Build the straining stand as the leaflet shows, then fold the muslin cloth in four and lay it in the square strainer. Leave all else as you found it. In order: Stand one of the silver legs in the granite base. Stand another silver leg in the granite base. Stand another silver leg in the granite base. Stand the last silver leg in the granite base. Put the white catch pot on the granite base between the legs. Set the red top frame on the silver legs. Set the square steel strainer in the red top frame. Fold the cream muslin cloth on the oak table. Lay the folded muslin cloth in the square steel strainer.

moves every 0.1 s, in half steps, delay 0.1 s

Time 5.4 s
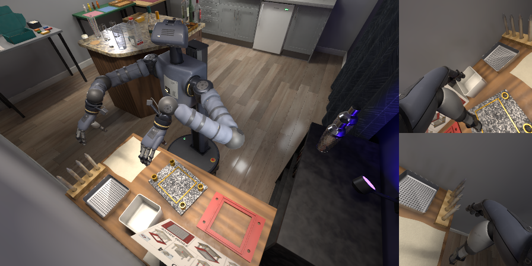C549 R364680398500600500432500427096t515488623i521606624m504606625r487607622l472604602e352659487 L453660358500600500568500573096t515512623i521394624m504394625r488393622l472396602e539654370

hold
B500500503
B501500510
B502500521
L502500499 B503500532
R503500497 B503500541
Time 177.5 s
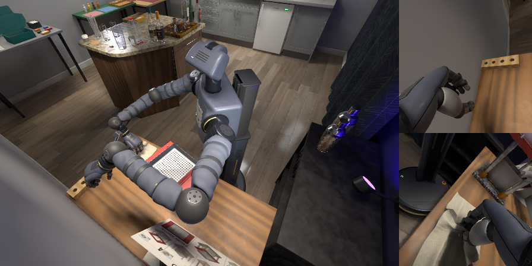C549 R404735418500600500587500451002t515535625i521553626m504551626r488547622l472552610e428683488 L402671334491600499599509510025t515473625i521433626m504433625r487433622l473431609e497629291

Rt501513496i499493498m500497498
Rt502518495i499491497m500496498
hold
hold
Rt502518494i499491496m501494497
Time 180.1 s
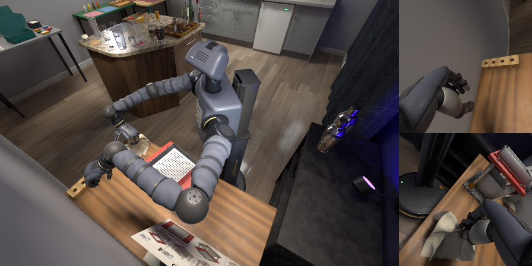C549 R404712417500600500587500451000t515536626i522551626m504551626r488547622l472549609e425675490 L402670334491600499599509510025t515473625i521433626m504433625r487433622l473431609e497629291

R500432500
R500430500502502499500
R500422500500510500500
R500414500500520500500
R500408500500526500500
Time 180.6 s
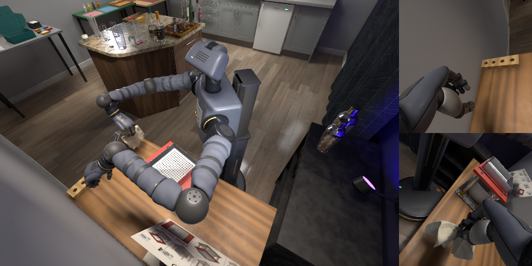C549 R404693418500600500585500447000t515536626i522551626m504551626r488547622l472549609e423666489 L402671334491600499599509510025t515473625i521433626m504433625r487433622l473431609e497629291

R501406502499528498500
R501406502500528500500e495454509
R500404500500526500500e495446507
R500404500500526500500e497444505
R500406500500528500500
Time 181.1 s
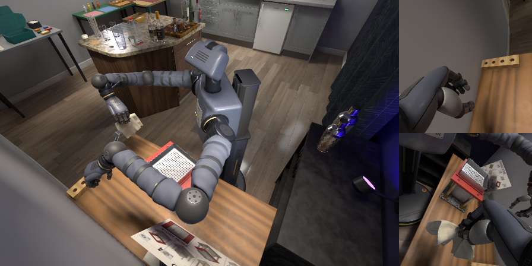C549 R404667418500600500569500427000t515536626i522551626m504551626r488547622l472549609e421655492 L402671334491600499599509510025t515473625i521433626m504433625r487433622l473431609e497629291

R500412500500526500500
R500420500500524500500
R500442500500516500500
R500464500500510500500
R500486500
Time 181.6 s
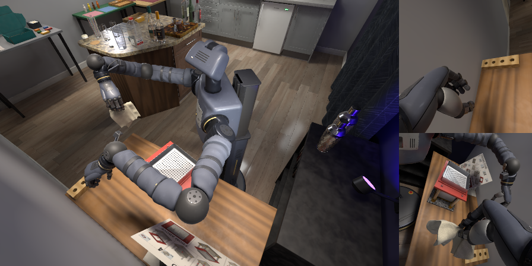C549 R404648418500600500553500415000t514536626i522551626m504551626r488547622l472549609e422643492 L402671334491600499599509510025t515473625i521433626m504433625r487433622l473431609e497629291

hold
R501500502
hold
hold
R500500500
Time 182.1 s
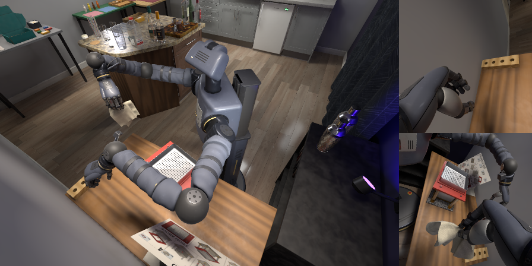C549 R404646418500600500552500415000t514536626i522551626m504551626r488547622l472549609e422642492 L402671334491600499599509510025t515473625i521433626m504433625r487433622l473431609e497629291

hold
hold
hold
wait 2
B500500502
B500500513
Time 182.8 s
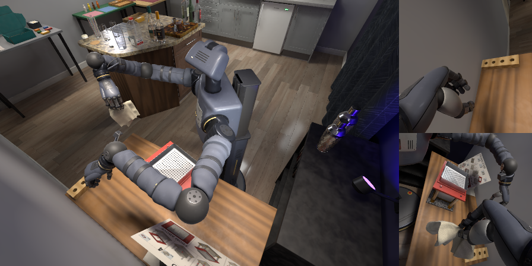C549 R404646418500600500552500415000t514536626i522551626m504551626r488547622l472549609e422642492 L402671334491600499599509510025t515473625i521433626m504433625r487433622l473431609e498629291

B501500531
R502500496 L503500497 B501500550
B501500560
R502500493 L503500495 B501500562
B502500556
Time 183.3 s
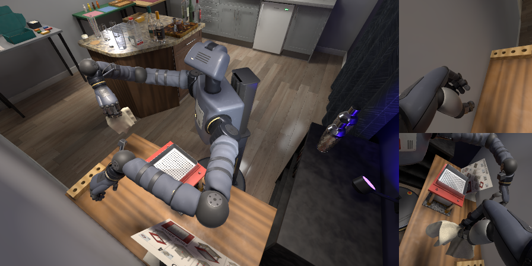C549 R407647398500600500564500423000t514536626i522551626m504551626r488547622l472549609e411642472 L417671315492600498597509524025t515473625i521433626m504433625r487433622l473431609e521629287

B501500544
B501500526
R498500504 L498500504
R499498506 L497500505
hold
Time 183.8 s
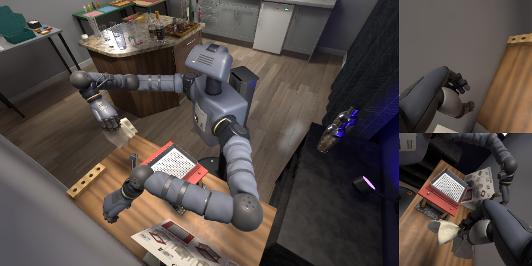C549 R410646384500600500572500431000t515536626i521551626m504551626r488547622l472549609e407642461 L430671303492600497593509535025t515473625i521433626m504433625r487433622l473431609e533629286

R500500503
hold
hold
hold
hold
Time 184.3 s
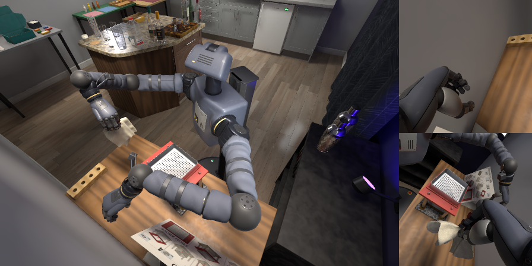C549 R410646385500600500572500431000t515536626i521551626m504551626r488547622l472549609e407642462 L429671304492600497593509535025t515473625i521433626m504433625r487433622l473431609e532629286

hold
hold
hold
hold
hold
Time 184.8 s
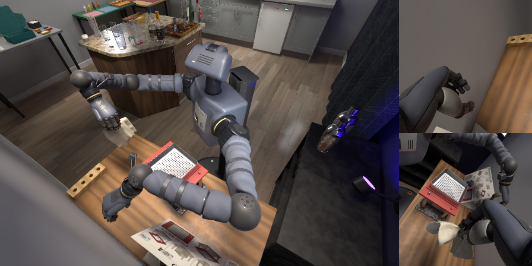C549 R410646385500600500572500431000t515536626i521551626m504551626r488547622l472549609e407642462 L429671304492600497593509535025t515473625i521433626m504433625r487433622l473431609e532629286

hold
hold
hold
hold
hold
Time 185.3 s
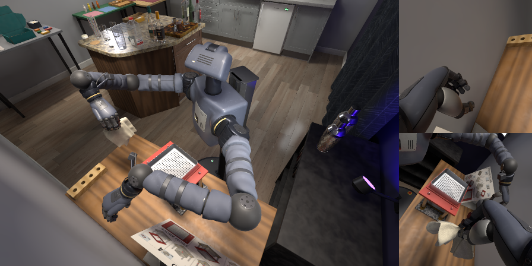C549 R410646385500600500572500431000t515536626i521551626m504551626r488547622l472549609e407642462 L429671304492600497593509535025t515473625i521433626m504433625r487433622l473431609e532629286

hold
hold
hold
hold
hold
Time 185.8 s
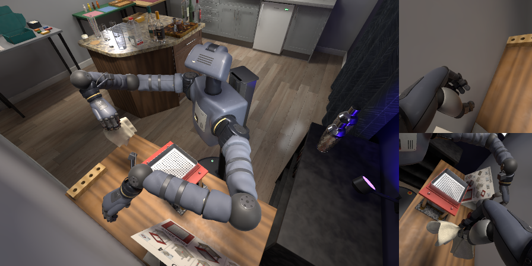C549 R410646385500600500572500431000t515536626i521551626m504551626r488547622l472549609e407642462 L429671304492600497593509535025t515473625i521433626m504433625r487433622l473431609e532629286

hold
R512494493
R527486486
R547474475
R563464464
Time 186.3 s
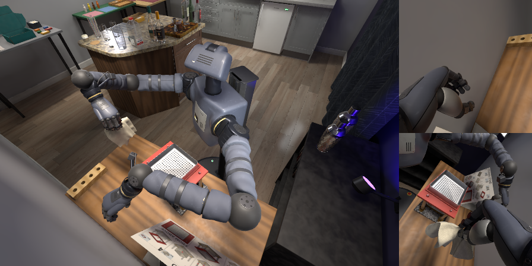C549 R413645383500600500572500431000t515536626i521551626m504551626r488547622l472549609e407641460 L429671304492600497593509535025t515473625i521433626m504433625r487433622l473431609e532629286

R575460456
R583460453
R587470452500498500500e514470455
R590478449e517470455
R590488449
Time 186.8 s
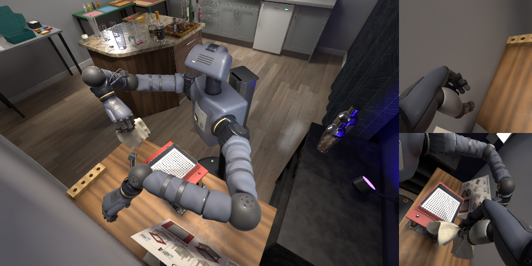C549 R437635370500600501573500431000t515536626i521551626m504551626r488547622l472549609e411632447 L429671304492600497593509535025t515473625i521433626m504433625r487433622l473431609e532629286

R590496449
R590502449
R590508449
R590516449
R589526451499498498500
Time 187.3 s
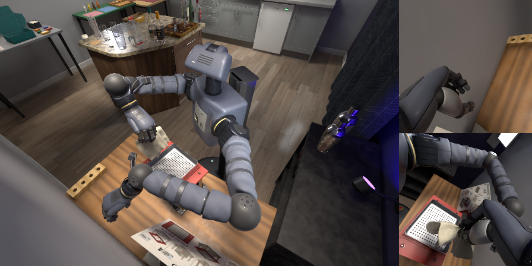C549 R461636356500600501573501431000t515536626i521551626m504551626r488547622l472549609e417629432 L429671304492600497593509535025t515473625i521433626m504433625r487433622l473431609e532629286

R584534452e525488458
R581540454e525466474
R571540460498500501500e526456481
R559540467e524462485
R539540476e518472490
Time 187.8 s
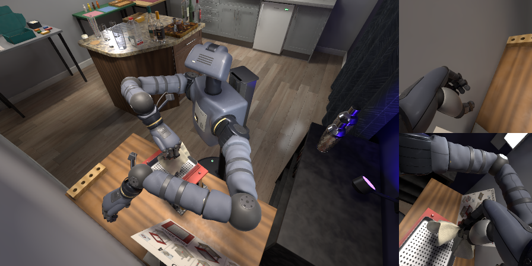C549 R480645345500600501574501432000t515536626i522551626m504551626r488547622l472549609e423624425 L429671304492600497593509535025t515473625i521433626m504433625r487433622l473431609e532629286

R521540485e510482497
R511532491e504488502
R506524495e503492500
R503512497e501496502
hold
